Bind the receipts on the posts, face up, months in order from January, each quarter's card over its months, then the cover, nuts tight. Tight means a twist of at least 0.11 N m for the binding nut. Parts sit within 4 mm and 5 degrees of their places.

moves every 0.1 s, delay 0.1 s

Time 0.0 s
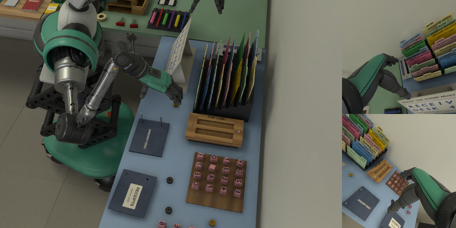C552 R494716439501600500600499498096t515488623i521606624m504606625r487607622l472604602e423736420 L538720555499600500400499501096t515512623i521394624m504394625r487393622l472396602e485729610

hold
R499497500 L499497500
R499492500e498493500 L499492500e498494499
R498486500500500499500e496486500 L498485500500500499500e495488497
R497480500e493479501 L497479500e492482496
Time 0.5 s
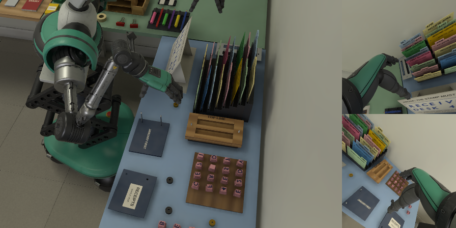C552 R494713439501600500600499498096t515488623i521606624m504606625r487607622l472604602e422732420 L538716555500600500400500501096t515512623i521394624m504394625r487393622l472396602e484726610

R497476501e492473500 L497475500e491478495
R499472501e490466499 L499472500e491474494
R500473501e489465499 L500473500e492474494
R501476500e490469499 L500476500e492476495
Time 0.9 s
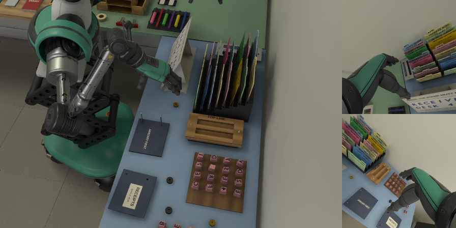C552 R493702439501600500600499498096t515488623i521606624m504606625r487607622l472604602e418719419 L537705555500600500400500501096t515512623i521394624m504394625r487393622l472396602e481715607

R501478500e492473500 L500479501e492478497
R500478500e493474500 L500479501e492478498
R500478501e494474500 L500478500e493477497
R500479501e495476500 L500480500e493479497
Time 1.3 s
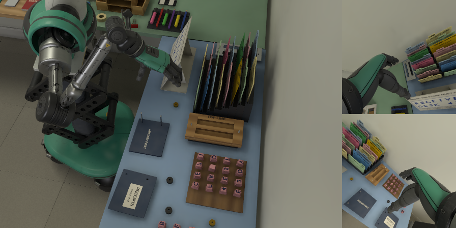C552 R493693439501600500600499498096t515488623i521606624m504606625r487607622l472604602e415707419 L537696555500600500400500502096t515512623i521394624m504394625r487393622l472396602e477706606

R501478500e497477501 L501479500e493479497
R501479500e499479501 L501479500e493479497
R500481500e499481501 L500482500e494480497
R500481501e500482502 L500481500e494480498
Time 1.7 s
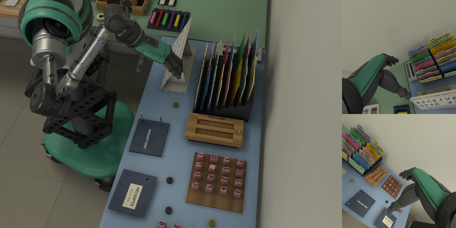C552 R493685439501600500600499497096t515488623i521606624m504606625r487607622l472604602e414698420 L538688555500600500400500502096t515512623i521394624m504394625r487393622l472396602e475697604

R501480501e502481502 L500480500e494479497
R501478500e502480502 L500479500e494478496
R501478500e501479502 L500479500e494478496
R500478500e501478502 L501478500e494477496
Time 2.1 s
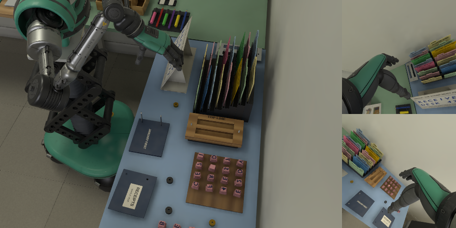C552 R494676439501600500600499498096t515488623i521606624m504606625r487607622l472604602e415690421 L538679555500600500400500502096t515512623i521394624m504394625r487393622l472396602e472688603

R500478500e501478502 L501478500e495477496
R501479501e501479502 L501480500e495479496
R501483501e498479501 L501484500e495482496
R501489500500500501500e496483500 L501489501e496488496
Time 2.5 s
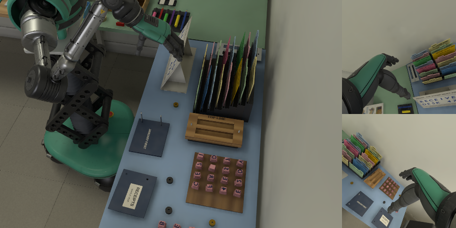C552 R494668439501600500600499497096t515488623i521606624m504606625r487607622l472604602e415682421 L538671555500600500400500501096t515512623i521394624m504394625r487393622l472396602e470679601

R501495500 L500495500500500501500e498495496
L500500500
hold
hold
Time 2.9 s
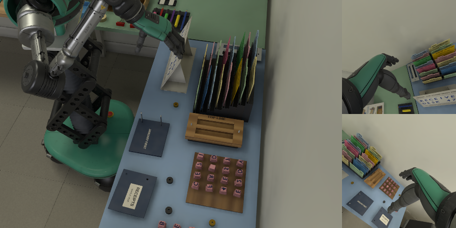C552 R494667439500600500600500497096t515488623i521606624m504606625r487607622l472604602e415680421 L538670555499600500400499501096t515512623i521394624m504394625r487393622l472396602e470678600

hold
hold
B502495496
B507485487
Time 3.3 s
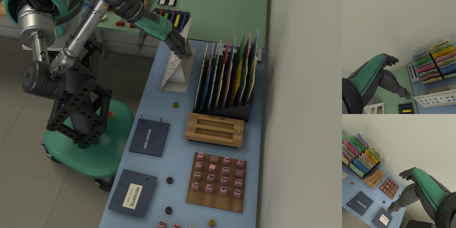C552 R494666439500600500600500497096t515488623i521606624m504606625r487607622l472604602e415680421 L538670554499600500400499502096t515512623i521394624m504394625r487393622l472396602e470678599

B514471475
B520459465
B524449457
B525445453
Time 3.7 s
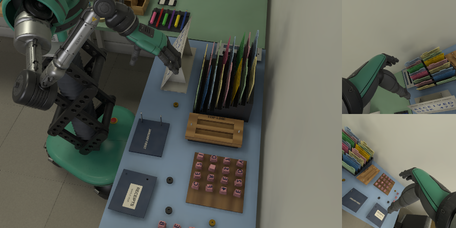C552 R491667414500600500599500488096t515488623i521606624m504606625r487607622l472604602e410680403 L546670525499600500401499511096t515512623i521394624m504394625r487393622l472396602e482678576

B525445453
B523450457
B519458465
R498497505 B514470475
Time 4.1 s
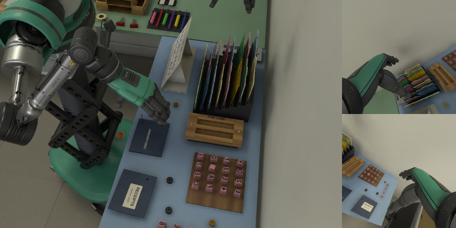C552 R482667380500600501597500476096t515488623i521606624m504606625r487607622l472604602e401680381 L550670484499600501403499523096t515512623i521394624m504394625r487393622l472396602e493678544

B508484486
hold
hold
hold
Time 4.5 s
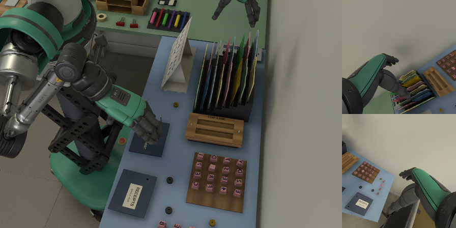C552 R480667375500600500596500474096t515488623i521606624m504606625r487607622l472604602e399680377 L551670477499600501403499525096t515512623i521394624m504394625r487393622l472396602e495678537

hold
hold
hold
hold
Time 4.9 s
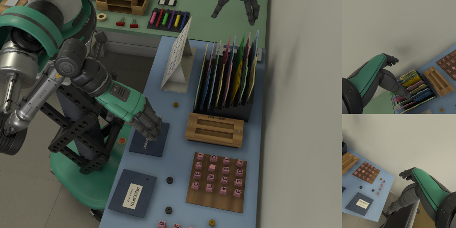C552 R480667374500600500596500474096t515488623i521606624m504606625r487607622l472604602e399680377 L550670476499600500403499525096t515512623i521394624m504394625r487393622l472396602e495678537

hold
hold
R500499501
R503501499499499499500 L500500499
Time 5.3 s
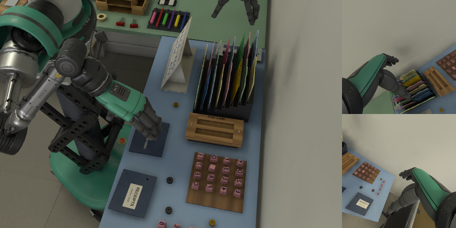C552 R480666375500600500596500474096t515488623i521606624m504606625r487607622l472604602e399680377 L550670477499600500403499525096t515512623i521394624m504394625r487393622l472396602e495678537

R507501498497498498500
R511501499494496497500e500498500
R514500501491495496500e499498500
R518500502489493494500e498497500
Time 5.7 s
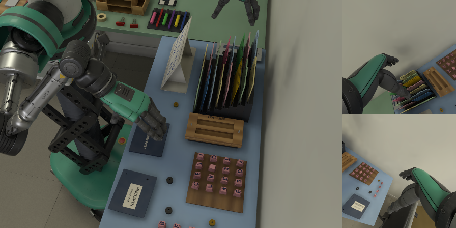C552 R484667374504600492598494479096t515488623i521606624m504606625r487607622l472604602e399679377 L551670477499600500403499525096t515512623i521394624m504394625r487393622l472396602e495678537

R522501502487492493500e499497500
R525502501485490493500e496496499
R528501502482488492500e497496499
R530501504480486491500e496497499
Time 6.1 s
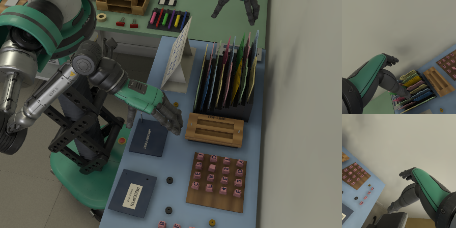C552 R495668374516595473598482495096t515488623i521606624m504606625r487607622l472604602e399678377 L550670477499600500403499525096t515512623i521394624m504394625r487393622l472396602e495678537

R532500508477484490500e497496500
R532501511475482489500e496496500
R532501515473480488500e495496500
R531503519471479488500e492496499
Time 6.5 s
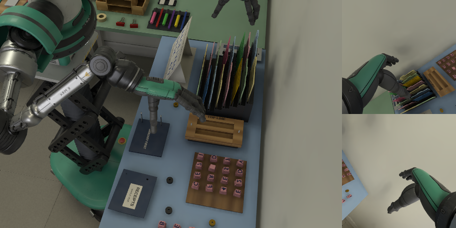C552 R509667377537577449592473527096t515488623i521606624m504606625r487607622l472604602e398677377 L550670477499600500403499525096t515512623i521394624m504394625r487393622l472396602e495678537

R529503525470477487500e494496500
R526504531468475487500e494496500
R522504534466473486500e493497500
R518501532464474484500e491495499
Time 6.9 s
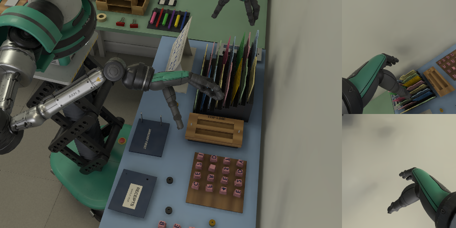C552 R521667388568541439572480567096t515488623i521606624m504606625r487607622l472604602e396676377 L551670477499600500403499525096t515512623i521394624m504394625r487393622l472396602e495678537

R512498526460475482500e490496500
R507492519456477480500e489497500
R501491514452479477500e489497500
R495489515449481474500e489497500
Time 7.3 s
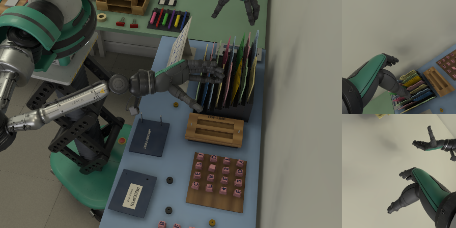C552 R526663397589486457545515588096t515488623i521606624m504606625r487607622l472604602e392674377 L551670477499600500403499525096t515512623i521394624m504394625r487393622l472396602e495678537

R488489520444481471500e489498500
R482489528439481469500e492498500
R478491532438483469500e494498499
R477496533440485470500e497498499
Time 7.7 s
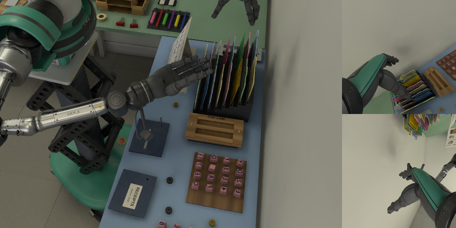C552 R519657410576437515542565563096t515488623i521606624m504606625r487607622l472604602e388673377 L550670477499600500403499525096t515512623i521394624m504394625r487393622l472396602e495678537

R478502530444486472500e499498499
R480510526446486475500e500499500
R480520521448486478500e500499500
R481527515449485480500e500499500
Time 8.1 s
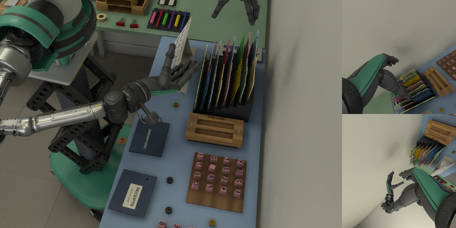C552 R509662424545452575561578514096t515488623i521606624m504606625r487607622l472604602e388673377 L550670477499600500403499525096t515512623i521394624m504394625r487393622l472396602e495678537

R483532507452485482500e500499500
R485535500454486485500e500499500
R486537493457486488500e500499500
R487536487459487491500e500499500
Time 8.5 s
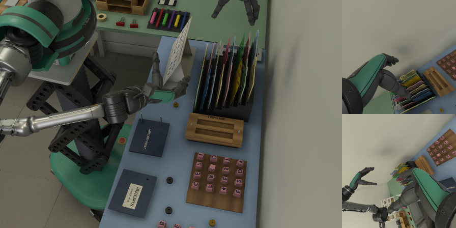C552 R501679425522505598577561480096t515488623i521606624m504606625r487607622l472604602e387672377 L550670477499600500403499525096t515512623i521394624m504394625r487393622l472396602e495678537

R488534482462487493500e500499500
R489530478465488495500e500499500
R491526476469490496500e500499500
R492523476472491498500e500500500
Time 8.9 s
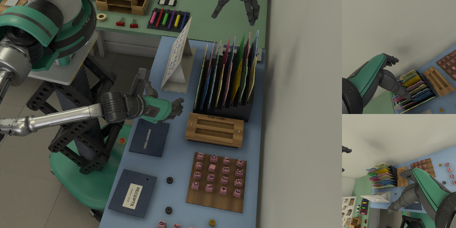C552 R496693416508551586585541468096t515488623i521606624m504606625r487607622l472604602e387672377 L550670477499600500403499525096t515512623i521394624m504394625r487393622l472396602e495678537

R492519477476492499500e500500500
R493515479479493500500e500500500
R495511481483495500500e500499500
R496508485487496501500e500499500
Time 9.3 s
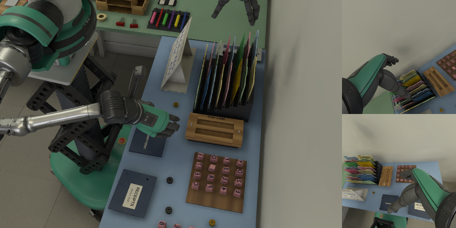C552 R493701406501575567589530465096t515488623i521606624m504606625r487607622l472604602e387672377 L551670477499600500403499525096t515512623i521394624m504394625r487393622l472396602e495678537

R497505489491497501500
R498503493494498500500
hold
hold
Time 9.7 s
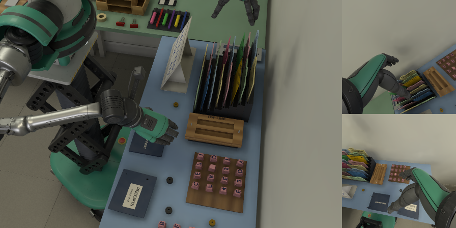C552 R492703403498581559589528465096t515488623i521606624m504606625r487607622l472604602e387672377 L550670477499600500403499525096t515512623i521394624m504394625r487393622l472396602e495678538

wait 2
Li501500500r500505501
Lm501500500r500528499l501515506
Li502500500m502500500r501560477l505546502
Lr502557452l507562477
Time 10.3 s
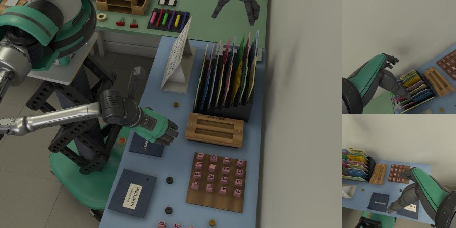C552 R492703403498580559589528465096t515488623i521606624m504606625r487607622l472604602e387672377 L550670477499600500403499525096t515512623i522395624m505394625r485429618l473417609e495678538

Lr505531449l506545454
Ll504516459
Ll501501482
hold
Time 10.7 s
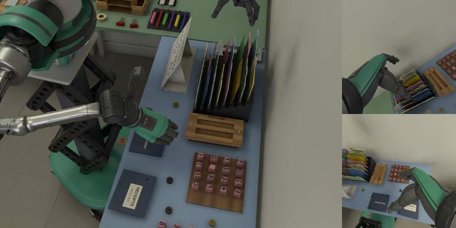C552 R492703403498580559589528465096t515488623i521606624m504606625r487607622l472604602e387672377 L550670477499600500403499525096t515512623i523394624m506394625r490460567l479462563e495678538

Lr500500499l501500498
Ri501500500r500495501
Rm501500500r500472499l501485506
Ri502500500m502500500r501440477l505454502 Ll500500499
Rr502443452l507438477
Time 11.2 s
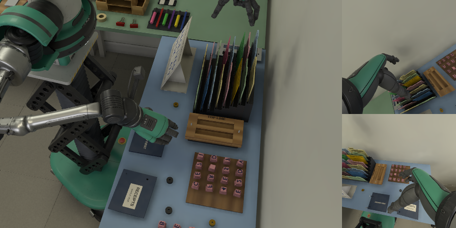C552 R492703403498580559589528465096t515488623i522606624m505606625r485571618l473583609e387672377 L550670477499600500403499525096t515512623i523394624m506394625r490460566l479462561e495678538

Rr505469449l506455454 Ll500499499
Rr502494470l504484459
Rr500500490l501499482
Rr500500497
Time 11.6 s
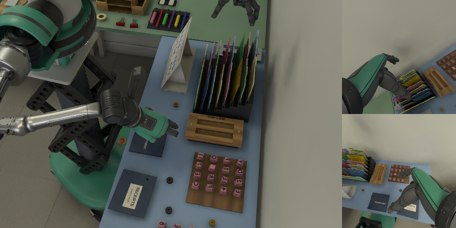C552 R492703403498580559589528465096t515488623i523606624m506606625r490540568l478538563e387672377 L550670477499600500403499525096t515512623i523394624m506394625r490460566l479461560e495678538

R501503502502500501500t500504501i500493501m500496500l500501497 L500503502t500496501i500507501m500504500
R503511508505502501500t500510501i500487501m500490500l500501497 L502513506500500499500t500490501i500513501m500510500e502509513
R506521515510503501500t500511501i501486501m500488500 L505525511500499498500t500489501i501514500m500512500e504515525
R508530523515504502500t500513500i501489500m500488500 L507536516499499497500t500487500i501511500m500512500e504519537
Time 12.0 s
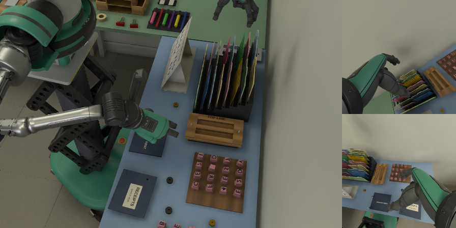C552 R493707406499576565588531465083t515497624i523593626m506597625r490540566l478539560e388672377 L551675479501600500403501525082t515503624i523408625m506403625r490460566l479461560e496681542

R510535526517505503500t500512500i500489500m500488500 L508544519499499497500t500488500i500512500m500512500e502522542
R511537527518506503500t500512500i500489500m500488500 L508547520499499497500t500488500i500513500m500512500e498526538
R511538528518506503500t500513500i500489500m500488500 L508548519499499497500t500487500i500512500m500512500e493531533
R510538528519506502500t500511500i500488500m500488500 L508547519499499497500t500489500i500512500m500512500
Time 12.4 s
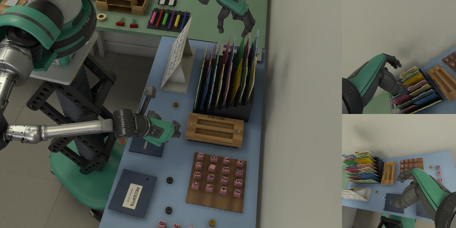C552 R498722418501557582585543469053t515512624i524579626m506582625r490540566l478539560e392676377 L555694487506600499403506523052t515488624i524423625m506419625r490460566l479461560e495692558

R510538527519506502500t500510500i500487500m500488500 L508546519499499496500t500490500i500512500m500512500
R510539527518506503500t500509500i500492500m500488500 L508547520499499496500t500491500i500512500m500512500e485532523
R510538528518506503500t500509500i500494500m500495500 L508547520499499496500t500490500i500505500m500512500
R510538529518506503500t500505500m500495500 L508547520499499497500t500490500i500505500m500505500
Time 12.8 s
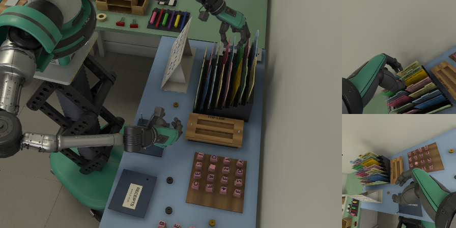C552 R503737429506534594581554475028t515524624i524566626m506568625r490540566l478539560e400684378 L559713495511599498403511522025t515475624i524437625m506434626r490460566l479461560e489704568

R511538529518506502500t500504500m500496500 L508547519499499497500t500494500m500505500
R511538528518506502500t500501500i500498500m500499500 L508548518499499497500t500496500i500503500m500503500
R509536526517506502500t500506499i499496499m500498499r500500499l501500499 L506545515499499497500t500499500m500502500
R507530522514505502500t500501500i500499500m500499500r500501500l501500500 L504537511500499497500t500494499i499504499m500503499r500500499l500500499
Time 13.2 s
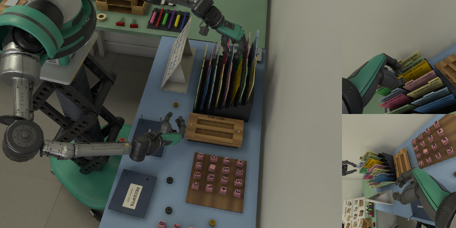C552 R508752441513510599577561484021t515528624i524563626m506565625r490540566l479539560e407698382 L562733502515599497403516520014t515469625i524440626m506439626r490460566l479461560e483712576

R505521516510504502500t500501500i500501500 L503525507500499498500t500499500i500501500m500501500r500499500l500501500
R503511509506502501500 L502513504t500499500i500499500
L500505502
R500501501
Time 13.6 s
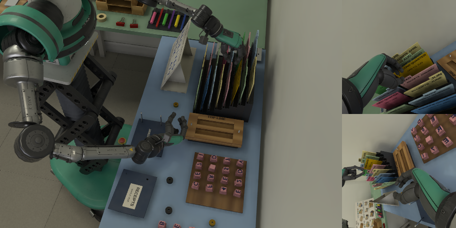C552 R509757445516500599576564488019t515529624i524564626m506564625r490541566l479539560e409705386 L563740504517599497403517519012t515467624i524440625m506440625r490459566l479462560e480715577

Ll500499500
Lr500501500
R500499500
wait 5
L500500500
hold
hold
hold
L499508498499500497500
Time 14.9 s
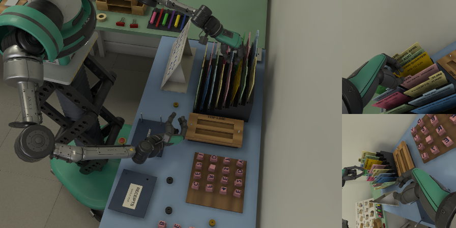C552 R509757446516500599576564488019t515529624i524564626m506564625r490541566l479539560e409705386 L563740504517599497403517519012t515467624i524440625m506440625r490460566l478461560e480715577

L497515497499500495500
L497517498499500496500
L498513500t500497500i500503500m500503500
L498510500t500495500i500505500m500505500
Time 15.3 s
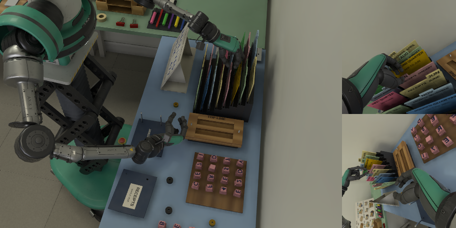C552 R509757446516500599576564488019t515529624i524564626m506564625r490541566l479539560e409705386 L562746503522597495404522519011t515466624i524440625m506440626r490460566l478461560e477718578

L498508501t500495500i500505500m500505500
L497506500t500495500i500505500m500505500e499500504
L497505501t500495500i500505500m500506500
Lt500497499i500501499m500502499
